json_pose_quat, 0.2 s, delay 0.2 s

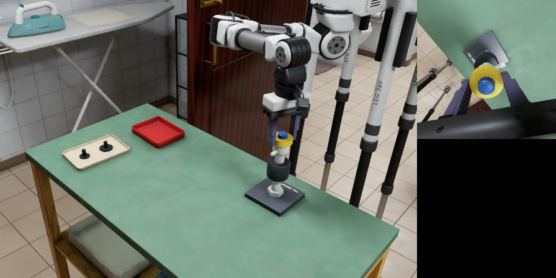R 668 206 190, 0 0 -100, 97 -22 0, 52. Base. Camera 1399 798 732, -55 -66 -51, -78 63 2
{"arm": {"position": [0.668, 0.206, 0.190], "rotation": [0.003, -0.782, -0.623, 0.000], "gripper": 0.052}, "base": [0.000, 0.000, 0.000]}

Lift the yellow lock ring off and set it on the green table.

{"arm": {"position": [0.668, 0.206, 0.191], "rotation": [0.003, -0.448, -0.894, -0.002], "gripper": 0.042}}
